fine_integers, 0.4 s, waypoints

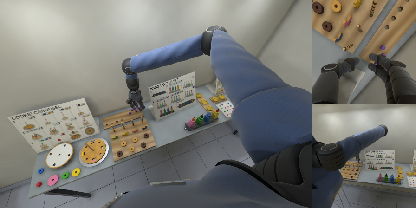R 730 -31 134, -1 -1 -100, 79 61 -2, 24, tips 0 -24 177, 15 23 178, -15 23 178. Base. Head -15 50. Camera 140 -17 880, 61 -17 -77, -26 -97 0
72969,-3123,13401,-13756,-28157,202,2364,0,-2352,17674,1517,2264,17835,-1517,2260,17834,0,0,0,-2600,8738

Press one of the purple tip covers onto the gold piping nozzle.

77847,4079,6851,-13521,-28411,65,2356,0,-2381,17683,1517,2253,17840,-1517,2207,17755,9,3,1,-2574,8738
